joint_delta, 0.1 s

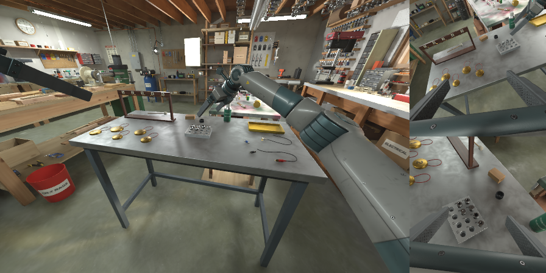R joints 99 11 -70 57 -94 69 -1, 853 43 135, 47 50 -73, 73 -68 0, 128. L joints 126 75 -61 125 -84 94 32, 474 389 306, 83 -13 -55, -27 -95 -18, 128. Torso joints 467. Camera 145 9 360, 88 7 -47, 8 -100 0

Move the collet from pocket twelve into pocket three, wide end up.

done
